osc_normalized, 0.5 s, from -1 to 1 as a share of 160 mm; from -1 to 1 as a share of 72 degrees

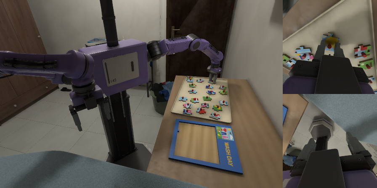R 381 -248 295, 0 0 -100, 0 -100 0, 94. L 125 827 28, 0 0 -100, 100 -9 0, 30. Base. Camera 858 -318 649, -75 43 -50, 53 84 -7

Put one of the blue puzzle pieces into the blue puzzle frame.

[0.000, 0.000, 0.000, 0.000, 0.000, 0.000, -1.00, 0.001, -0.004, 0.021, -0.001, 0.001, -0.004, 1.00, 0.000, 0.000, 0.000]
